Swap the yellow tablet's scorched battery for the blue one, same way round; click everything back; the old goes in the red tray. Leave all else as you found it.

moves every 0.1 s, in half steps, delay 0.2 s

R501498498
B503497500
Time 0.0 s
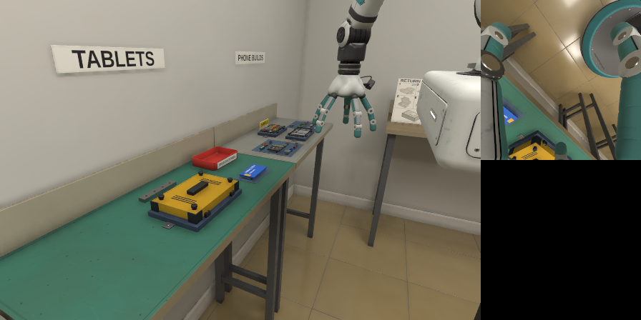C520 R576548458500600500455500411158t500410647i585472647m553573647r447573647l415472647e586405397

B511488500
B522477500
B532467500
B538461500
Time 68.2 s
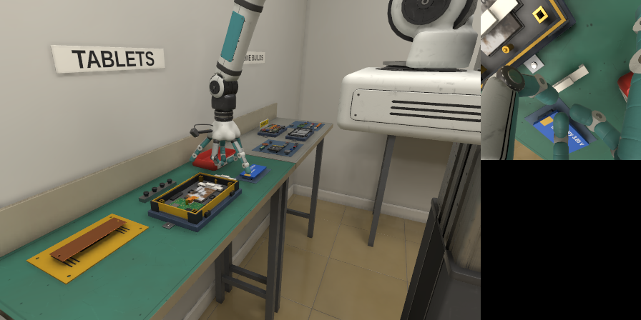C520 R485582465499600500545500589020t500482633i608465633m510515633r490514633l392465633e524430433

R474498407i503499498
R475500415
R482502438l499499499
R490504462
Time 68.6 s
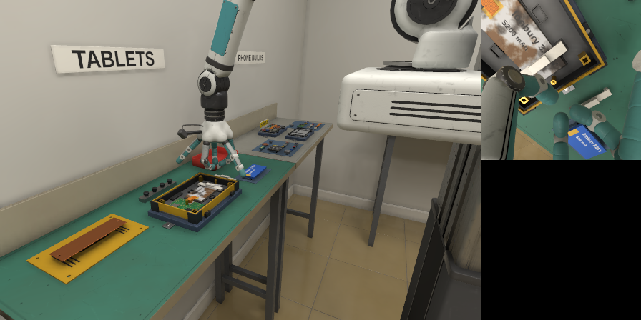C520 R478580445500600501545500589020t500482633i612463630m510515633r490514633l388464629e520427423

R497502482i501500499
Ri502500498
hold
hold
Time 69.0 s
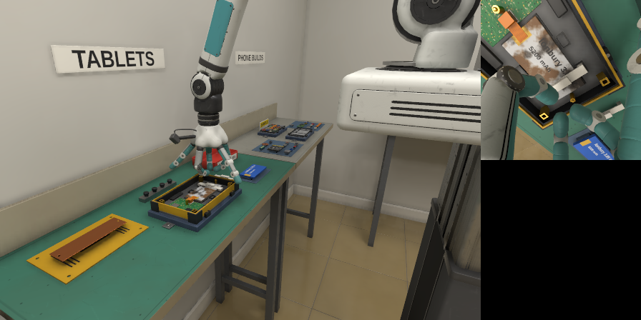C520 R477581441500600500545500589020t500482633i611464631m510515633r490514633l387463629e518427420

R502510501i503499497
R502520501
R502532501
R503538500
R503534500500500500500
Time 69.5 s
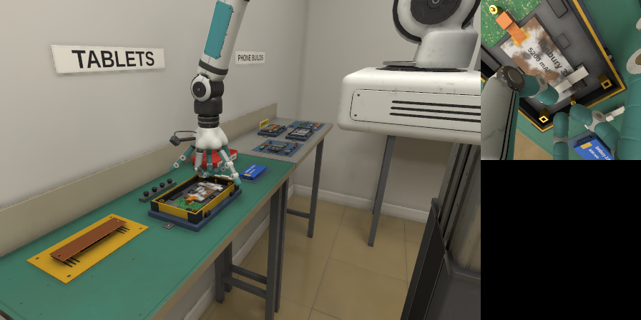C520 R477585441500600500545500589020t500482633i611464631m510515633r490514633l387463629e516430421

R503526500
R502518501
R502512501t500502500i501499499m499498500r501499500
R503508500t500505500m497496500r503496500
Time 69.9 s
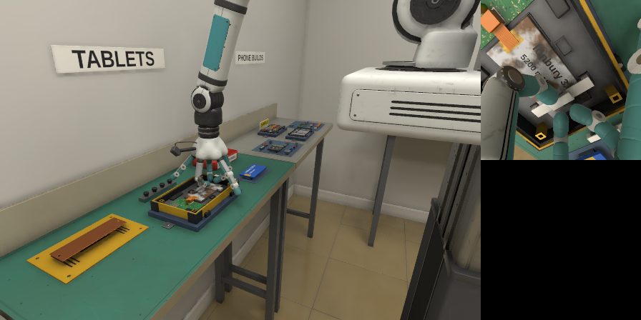C520 R477591441500600500545500589020t500482633i612464630m510515633r490514633l387463629e513435422

R504506501t500505499
Rt500505500i501500499m500501500r500501500
R503504500t500503498m499498498r501498498
Rt500508494i498501502m495494495r505494495l503501503
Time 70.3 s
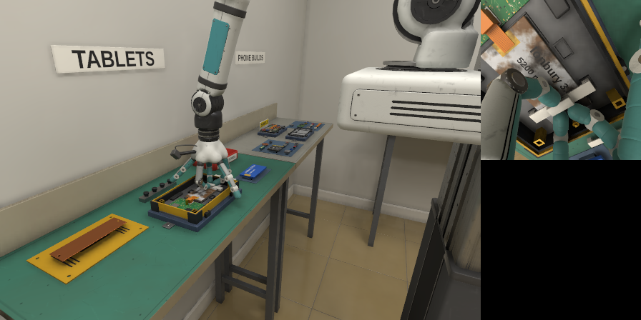C520 R477592441500600500545500589013t500486633i612463630m509512633r491512633l387463629e513436422

Rt500512489i496502504m492488490r508488490l505502505
Rt500514488i493502506m491487489r509487489l506502505
Rt500512490i493502506m493489491r507489491l506502505
Rt500510492m495491493r506491493l506502505
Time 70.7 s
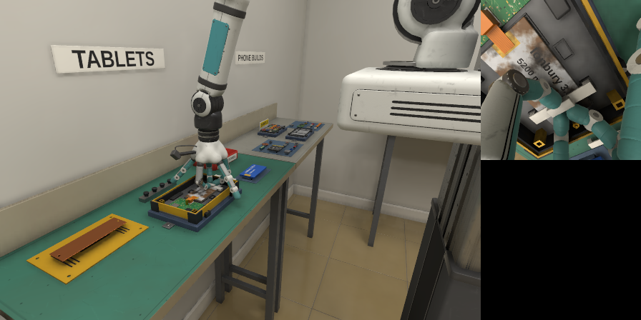C520 R477592441500600500545500589012t500487632i609465633m508512632r492512632l391464632e513436422

Rt500507494m496493495r504493495l506502505
Rt500505497i500500499m498495497r503495497l506502504
Rt500502499i502499498m499498499r501497499l502501501
Ri503499497r501498499l499500499
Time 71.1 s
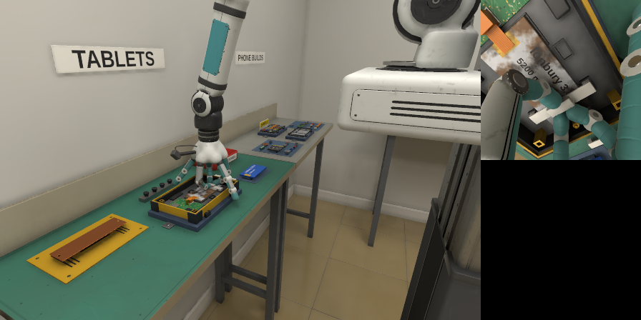C520 R477592441500600500545500589012t500487632i603466638m508512632r492512632l398466638e513436423

R503500500503500497500i501500499l496499497
R503498497505500497500
R503496497508500497500i501500500l496499497
R503494497508500497500r501497498
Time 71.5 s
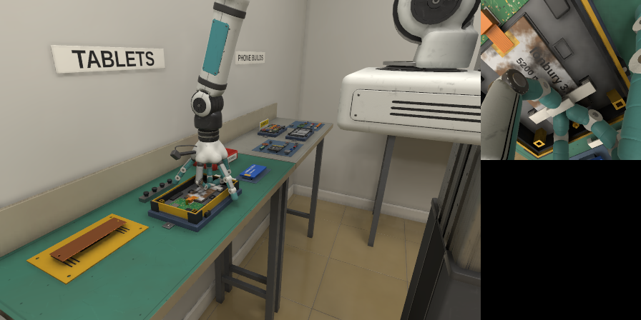C520 R477592441501600501545498589012t500487632i604466636m508512632r492512632l398467637e513436422

R501494496510500495500i501500499
R501492496510500495500i502499498m499497498
R501494496508500497500i503499497m500497498
R501494496508500497500
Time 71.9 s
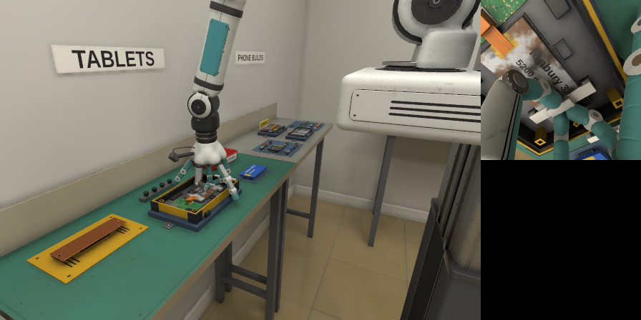C520 R477592441505600509545490589012t500487632i604466637m508512633r492512632l395466635e511436419

R500494497
R502492501t500503498i504499497r500496498
R506490505495500503500m499496498l501500501
R508488507489500507500t500504497i503499498m498495497r501495497
